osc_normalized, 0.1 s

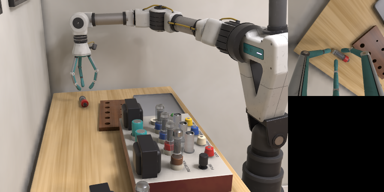R 586 -575 74, -1 1 -100, -15 99 2, 42, tips 0 -27 200, 24 13 200, -24 14 200. Base. Camera 679 944 570, -22 -91 -34, -97 24 -1

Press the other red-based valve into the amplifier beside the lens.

[0.000, -0.001, -0.004, 0.000, 0.000, -0.009, 0.51, 0.000, 0.000, 0.000, 0.000, 0.000, 0.000, 0.000, 0.000, 0.000, 0.000, 0.000, 0.000]
